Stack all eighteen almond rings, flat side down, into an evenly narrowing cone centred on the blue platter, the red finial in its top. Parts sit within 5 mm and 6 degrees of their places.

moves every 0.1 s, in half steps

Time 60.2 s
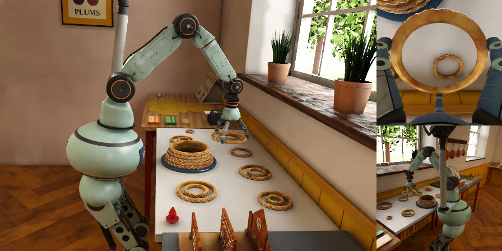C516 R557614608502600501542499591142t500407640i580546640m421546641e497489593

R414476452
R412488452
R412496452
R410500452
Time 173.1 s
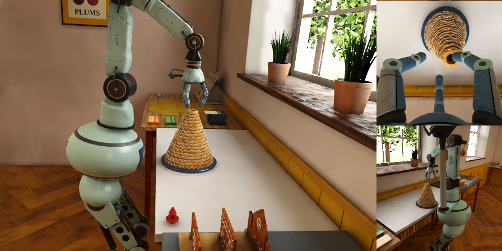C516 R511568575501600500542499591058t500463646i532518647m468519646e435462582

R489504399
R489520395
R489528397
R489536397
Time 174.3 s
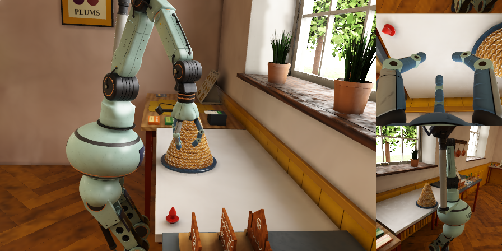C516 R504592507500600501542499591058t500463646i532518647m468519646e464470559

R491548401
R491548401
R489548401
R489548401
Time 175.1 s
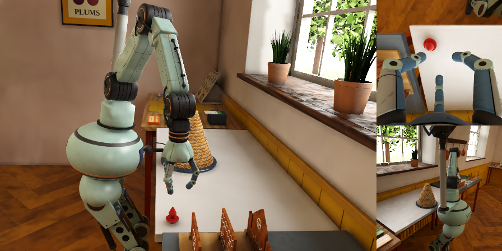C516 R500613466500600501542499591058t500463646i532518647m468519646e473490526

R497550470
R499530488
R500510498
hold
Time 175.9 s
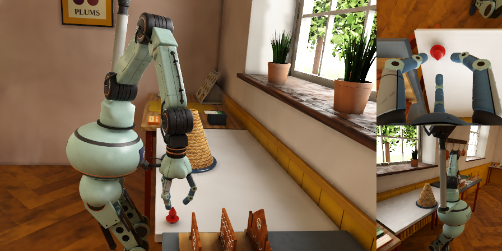C516 R499622461500600500542500591051t500467646i529517646m471517646e474498519

R499554494t500504500i497498500m503498500
R500550500i496498499m503498499
R500536500i499499500m502498500
R500518500t500503499i496498499m503498499
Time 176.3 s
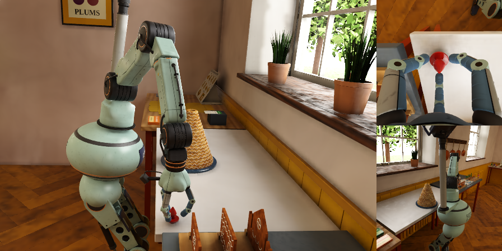C516 R498632461500600500542500591044t500470646i526515646m474515646e476504515

Rt500499500i501500500m499501500
R500500500t500499501m500500501
Rt500499501
Rt500505501i496498501m504498501
Rt500513500i491495501m510494500
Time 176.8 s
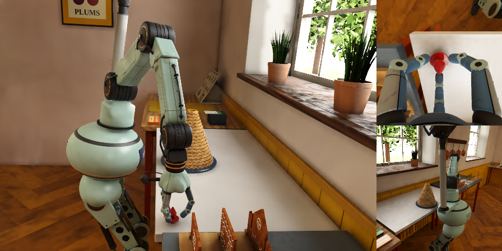C516 R498632461500600500542500591039t500473647i524514647m476514647e476504514

Rt500513500i490495501m511494500
Rt500514500i489494500m511493500
Rt500506499i489494499m510494499
Rt500506499i494496499m505497499
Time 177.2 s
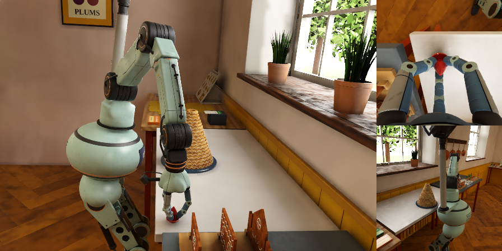C516 R498632461500600500542500591016t500485647i515509648m486508648e476504514

Rt500504498i495497497m504498498
Rt500508496i492495494m508496495
Rt500510495i488493492m512493493
hold
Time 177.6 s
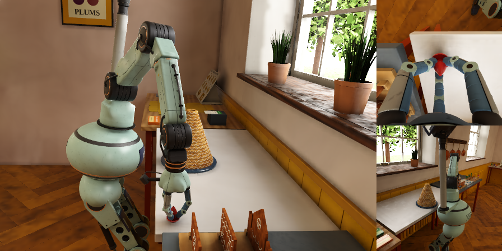C516 R498632461500600500542500591013t500487647i514508646m487507646e476504514

Rm511494494
Ri489493494
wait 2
R500478502
R501454506
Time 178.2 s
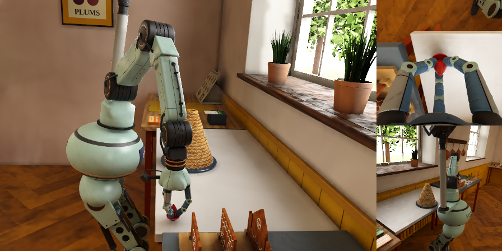C516 R499629461500600500542500591013t500487647i514508646m487507646e476503515

R502436522
R504428543
R508430567
R510438585
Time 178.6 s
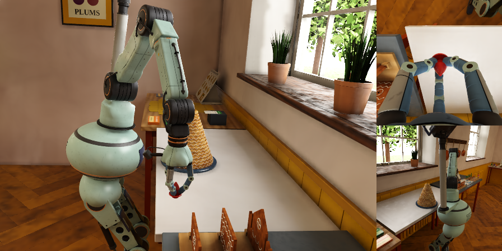C516 R500614472500600499542501591013t500487647i514508646m487507646e474491526

R512442593
R510444595
R510446593
R512446593
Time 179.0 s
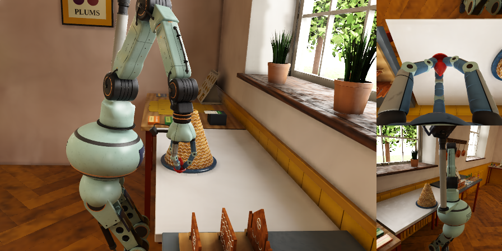C516 R502602493501600499542501591013t500487647i514508646m487507646e471478543

R512446593
R510444593
R510444593
R512446595
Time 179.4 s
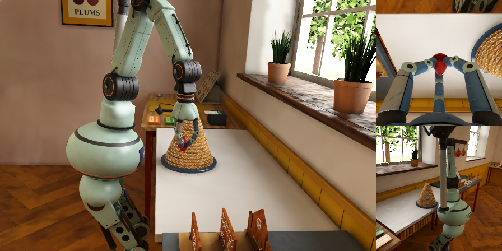C516 R504590513501600499542501591013t500487647i514508646m487507646e463469561

R512446593
R512444593
R512444593
R512446593i490492494m511495494
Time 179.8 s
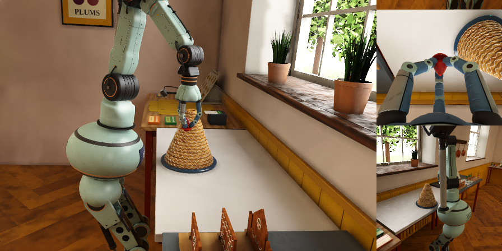C516 R506578534501600499542501591013t500487647i514508646m487507646e452464576

R512446593
R512446595
R511452597
R511460599
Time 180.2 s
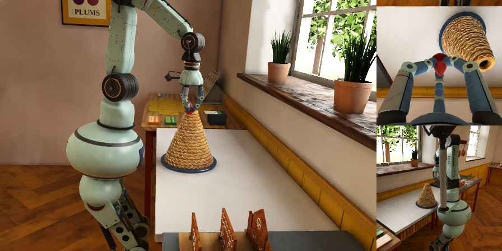C516 R509567555501600499542501591013t500487647i514508646m487508646e439462583

R513472604
R515484606
R513496600
R512506587502500500500
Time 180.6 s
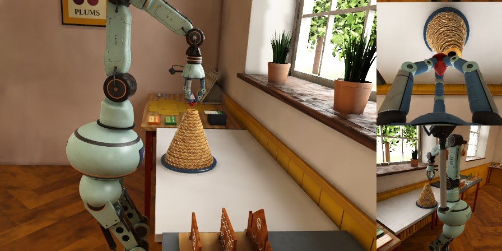C516 R511564577501600499542501591013t500487647i514508646m487508646e433462582

R509522559
R505532529
R501524510
hold
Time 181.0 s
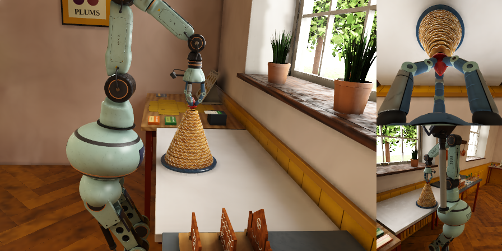C516 R512569583500600500542500591013t500487647i514508646m487508646e436462581

hold
hold
R502506500
R502512500
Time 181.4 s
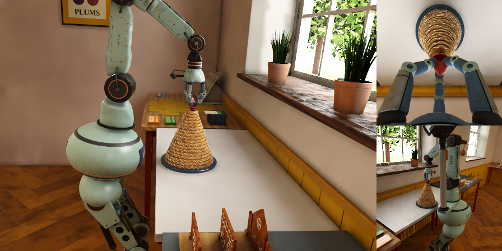C516 R512570583501600500542500591013t500487647i514508646m487508646e437462581

R500516500
R498516500
R500516500
R500514500
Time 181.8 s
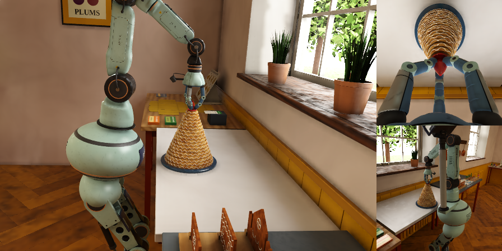C516 R512573583501600500542500591013t500487647i514508646m487508646e439462581

R500508500
hold
hold
R500500500
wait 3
Rt500505498i493496497m506496497
Rt500501500i499499500m501499500
Rt500498500i502501500m499501500
Rt500496500i503502500m497502500
Rt500491500i507504500m493504500
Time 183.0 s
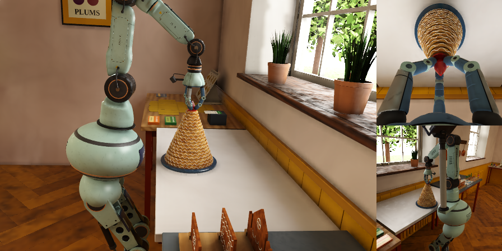C516 R512574583501600500542500591017t500485647i516509647m486509646e439462581

Rt500477499i519511499m481511499
Rt500468499i530517498m472516499
Rt500479500i523513499m478512500
Rt500491500i508505500m490505500
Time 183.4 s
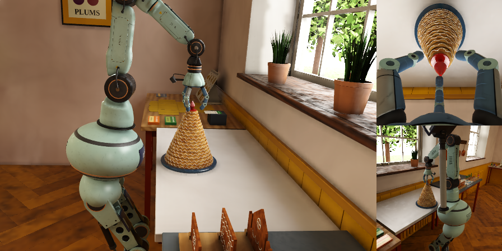C516 R512574583501600500542500591075t500455646i541524646m462522646e439462581

Ri498499501m499500500
R500492500
R500474500
R502452504
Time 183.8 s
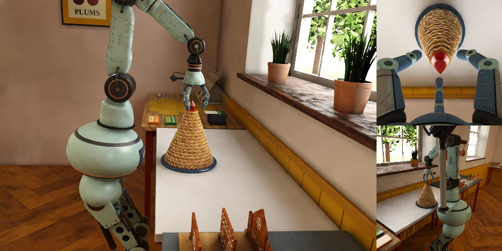C516 R512571583501600500542500591075t500454646i540523647m460523646e438462581

R503428510
R505426529
R510452565
R518478594500500502500
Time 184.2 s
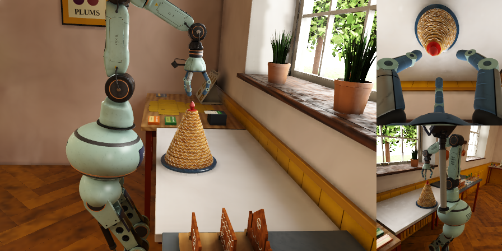C516 R513557590501600500542500591075t500454646i539523647m460523646e433462579

R521494604
R519500602
R517502598
R514502586
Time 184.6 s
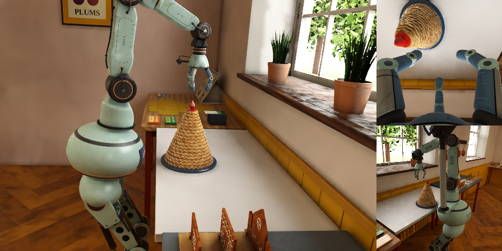C516 R517556612500600499542501591075t500454646i539523647m460523646e443463580

R510502565
R508502543
R504500518
hold
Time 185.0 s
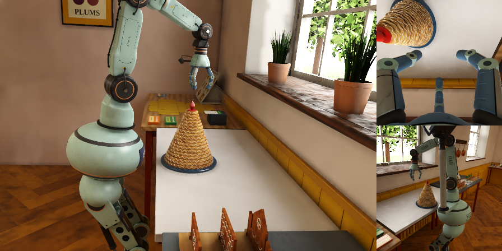C516 R519557622500600499542501591075t500454646i539523647m460523646e448463582

hold
hold
hold
hold
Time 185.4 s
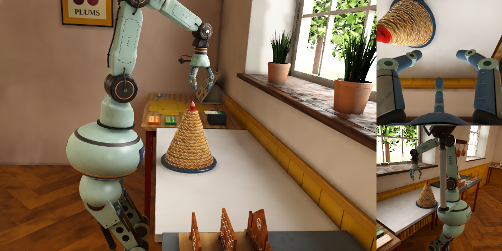C516 R519556622500600500542500591075t500454646i539523647m460523646e447463582

hold
hold
hold
hold
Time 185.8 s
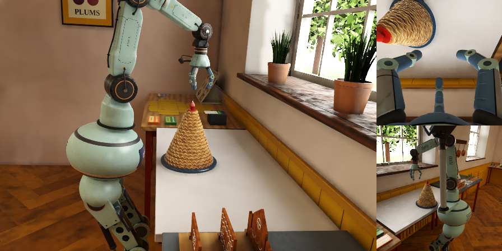C516 R519556622500600500542500591075t500454646i539523647m460523646e447463582

hold
hold
hold
hold
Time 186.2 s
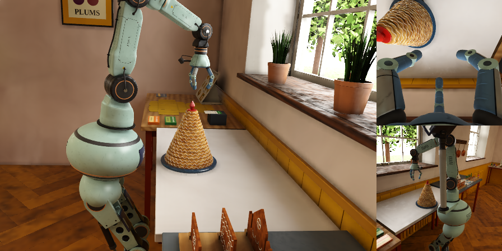C516 R519556622500600500542500591075t500454646i539523647m460523646e447463582

done
